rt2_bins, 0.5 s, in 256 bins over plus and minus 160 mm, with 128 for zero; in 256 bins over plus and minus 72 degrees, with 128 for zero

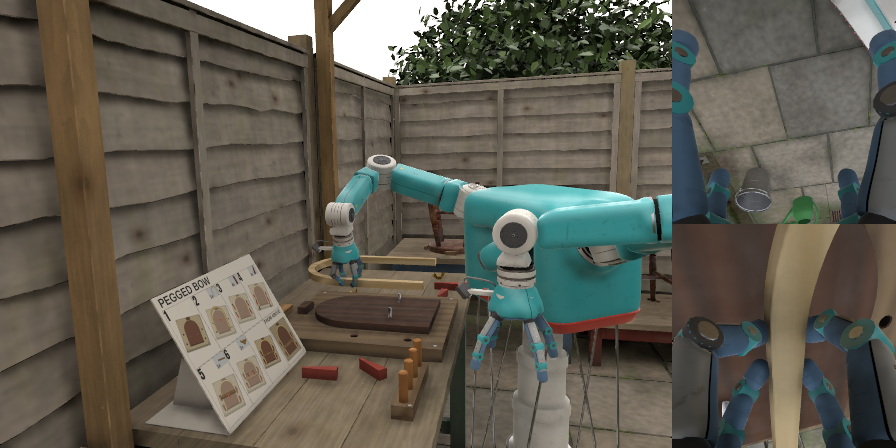R 419 -347 141, -15 -22 -96, -96 -19 19, 28, tips 0 -20 122, 22 0 122, 0 22 122, -23 0 123. L 350 405 186, 0 0 -100, 0 -100 0, 126, tips 0 73 123, 73 0 123, 0 -73 123, -73 0 123. Base. Camera 852 1161 557, -25 -95 -15, -96 26 -4

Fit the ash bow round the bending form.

0 148 209 116 130 127 128 227 128 128 128 128 128 128 128 128 128 128 128 128 128 128 128 128 128 128 0 128 128 128 128 128 128 128 128 128 128 128 128 128 128 128
